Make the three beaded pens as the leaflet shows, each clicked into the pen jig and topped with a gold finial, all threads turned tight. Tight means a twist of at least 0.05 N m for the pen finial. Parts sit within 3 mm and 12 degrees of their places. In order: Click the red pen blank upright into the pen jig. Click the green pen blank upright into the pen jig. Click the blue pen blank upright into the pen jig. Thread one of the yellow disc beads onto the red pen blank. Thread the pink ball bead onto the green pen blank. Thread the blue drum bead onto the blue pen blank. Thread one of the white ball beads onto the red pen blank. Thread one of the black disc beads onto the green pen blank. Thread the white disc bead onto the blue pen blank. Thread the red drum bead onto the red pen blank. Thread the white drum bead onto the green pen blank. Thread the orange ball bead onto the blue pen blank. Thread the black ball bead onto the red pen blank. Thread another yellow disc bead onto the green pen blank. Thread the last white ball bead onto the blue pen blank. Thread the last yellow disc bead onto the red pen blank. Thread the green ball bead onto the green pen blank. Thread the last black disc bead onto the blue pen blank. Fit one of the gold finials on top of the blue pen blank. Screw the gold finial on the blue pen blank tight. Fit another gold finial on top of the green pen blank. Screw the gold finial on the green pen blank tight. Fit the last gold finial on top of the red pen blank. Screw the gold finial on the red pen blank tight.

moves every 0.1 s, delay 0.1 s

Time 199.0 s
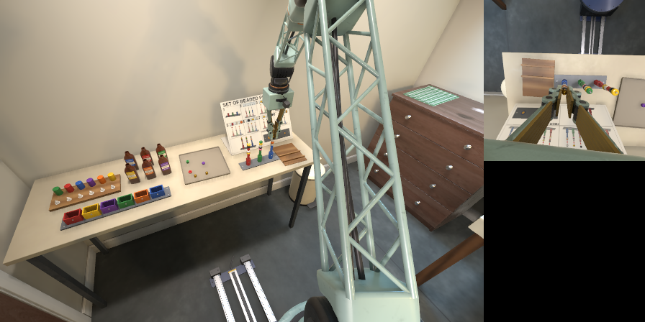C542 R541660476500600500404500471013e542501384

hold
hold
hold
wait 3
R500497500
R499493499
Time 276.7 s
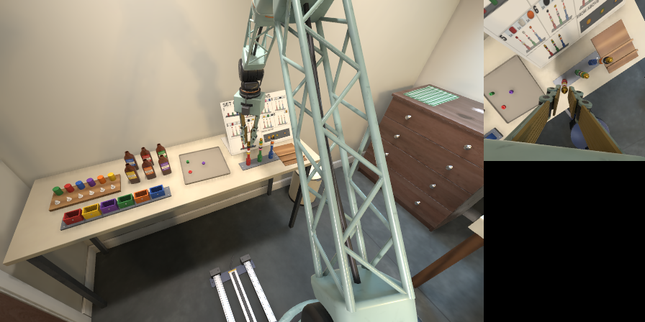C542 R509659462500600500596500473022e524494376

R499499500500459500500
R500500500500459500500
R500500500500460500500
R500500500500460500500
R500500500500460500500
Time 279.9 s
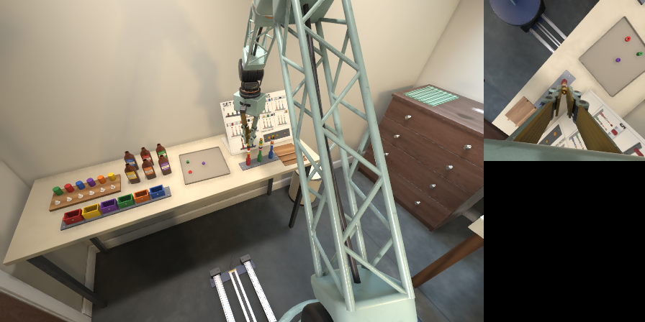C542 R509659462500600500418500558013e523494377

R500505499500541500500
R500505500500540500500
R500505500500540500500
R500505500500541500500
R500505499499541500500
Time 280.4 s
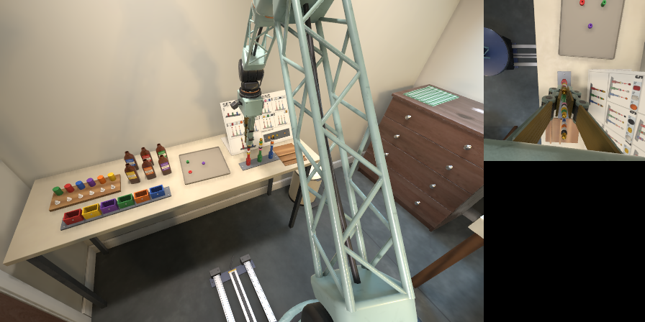C542 R509659462500600501480500598013e523494377

R500505499499541500500
R501505499500540500500
R501505499500540500500
R500504499500541500500
R500504499499541500500
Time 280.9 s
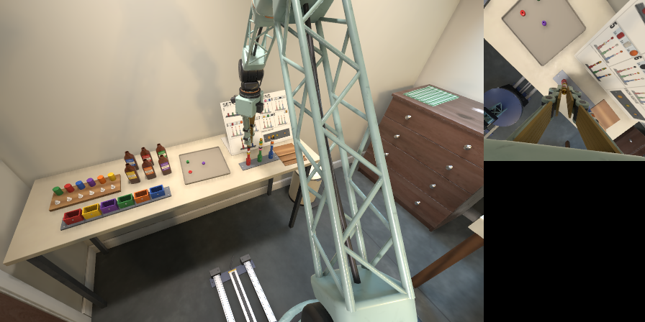C542 R509659462500600501546499589013e523494377

R500504499500541500500
R500504500500541500500
R500504500500540501500
R500504500499540501500
R501504499500541500500
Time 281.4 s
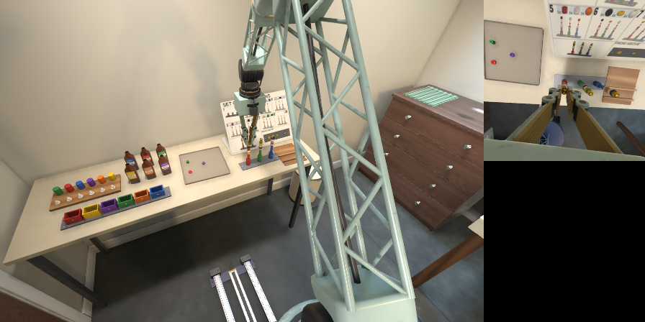C542 R509659462500600500597500526013e523494377

R500505499500541500500
R500505499500540500500
R500505500499540500500
R500505499499541500500
R500506499500541500500
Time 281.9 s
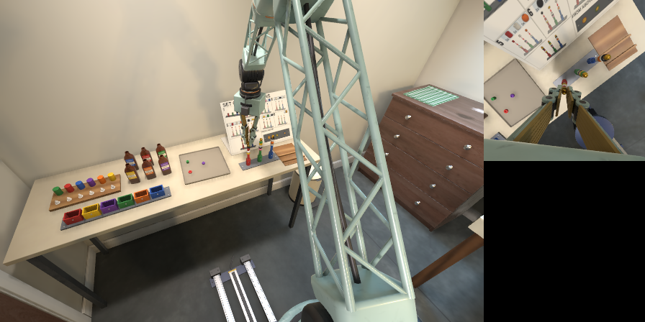C542 R509659462500600501591500459013e524494377

R500506499500541500500
R500506499500541500500
R500506499499541500500
R499506499499541500500
R500505500500540500500
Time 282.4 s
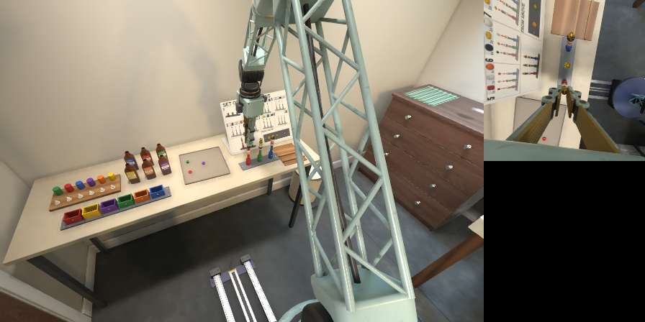C542 R509660462500600500531500405013e523495377

R500504499500540500500
R500504499500541500500
R500504499500541500500
R500504500500541500500
R500504500500541500500
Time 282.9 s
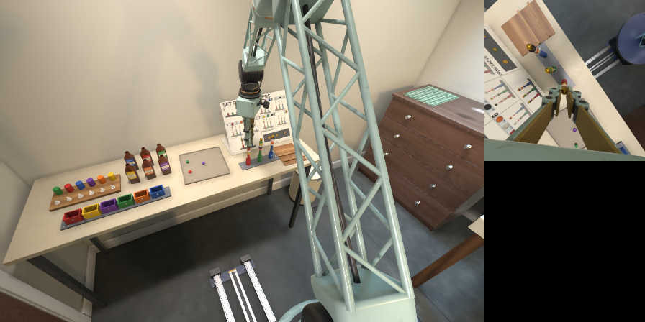C542 R509660462500600500458500409013e523495377

R500503499500539500500
R500503499500534500500
R500503500500526500500
R500502500500514500500
hold
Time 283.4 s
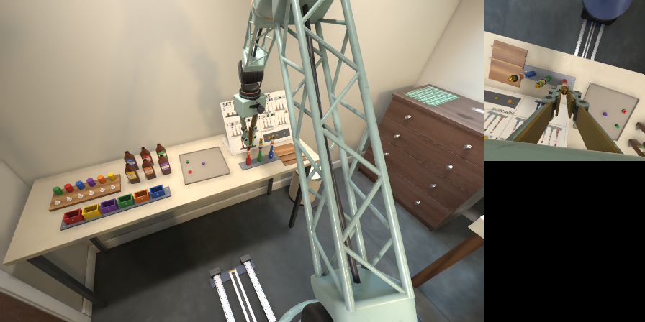C542 R509660462500600500412501453013e523495377

hold
R500505500
R500508500
hold
R500508499
hold
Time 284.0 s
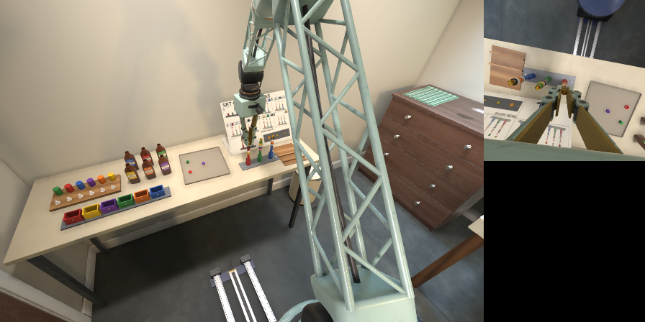C542 R509660462500600501410501456013e523495377

hold
hold
R500501501
hold
hold
hold
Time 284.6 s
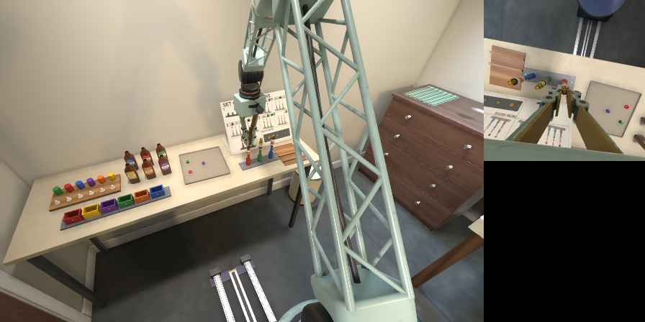C542 R509660462500600500410501456013e523495377

R500500500
hold
hold
hold
R500500500500500500513
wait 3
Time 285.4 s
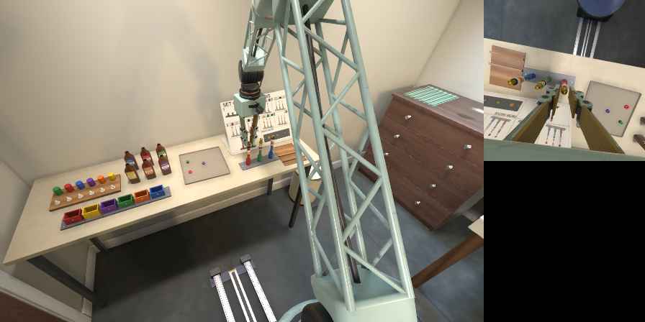C542 R509660462500600500410500456026e523495377

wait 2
R500498500
R500494499500500500524
R502484495
R504474489
R509472479
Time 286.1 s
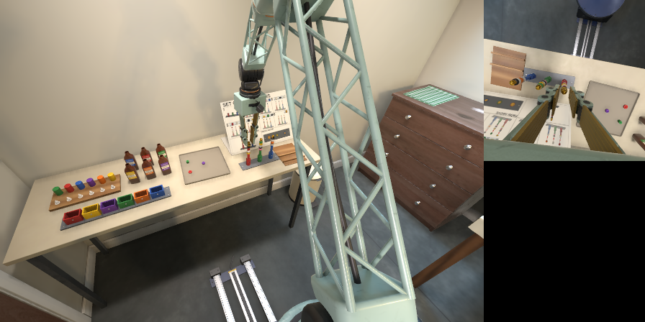C542 R509657461500600500410501456026e524493375

R514478469
R515485467
R513488470
R509492479
R506495487
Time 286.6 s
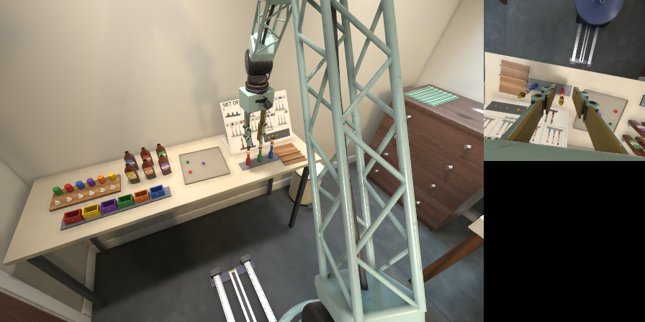C542 R515646447500600502410501456050e528479362

R503498495
R501500498498500500500
hold
hold
hold
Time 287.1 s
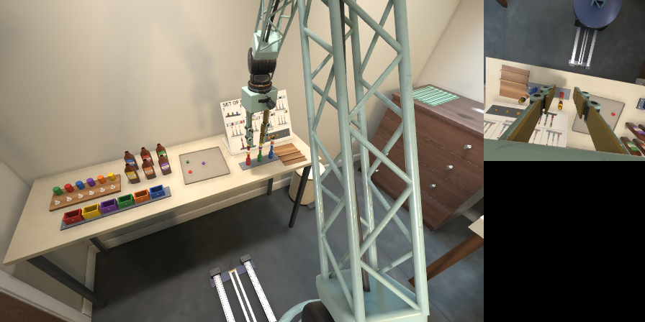C542 R517645444500600501410500456050e529478360

hold
hold
hold
hold
hold
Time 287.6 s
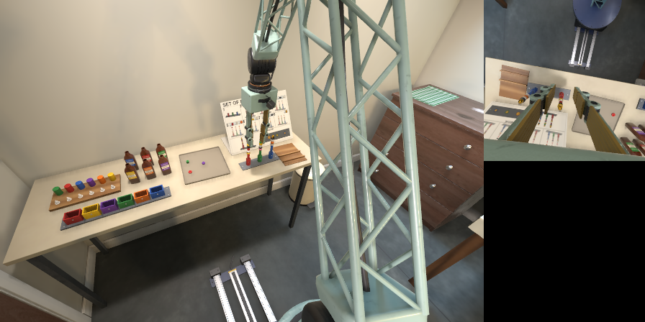C542 R517645444500600500410500456050e529478360

hold
hold
hold
hold
hold
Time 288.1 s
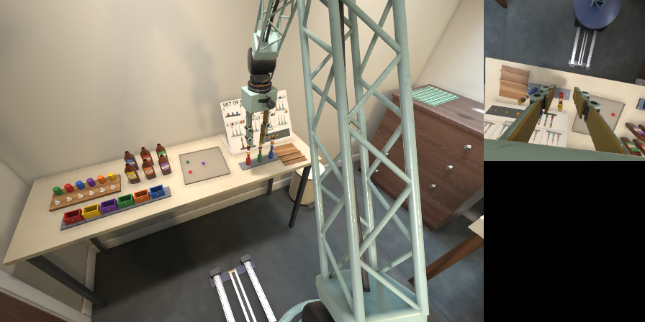C542 R517645444500600500410500456050e529478360

done
